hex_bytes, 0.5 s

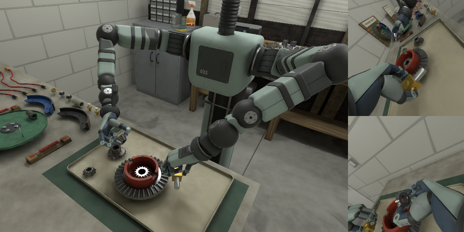R -140 435 514, 78 22 -58, -62 23 -75, 23, tips 13 15 91, 14 62 91, 5 38 53, -8 36 47. L 31 490 445, -5 100 8, 100 5 -1, 31, tips 13 -17 104, 20 -61 105, 5 -60 105, -8 -35 48. Base. Camera 572, 3 55 84, 100 -5 0

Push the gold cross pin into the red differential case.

7FF7FB804800800800E908008008008008008008008008008008008008746577368918C93C8CD18008008008008008008008008008007F47F5800800800
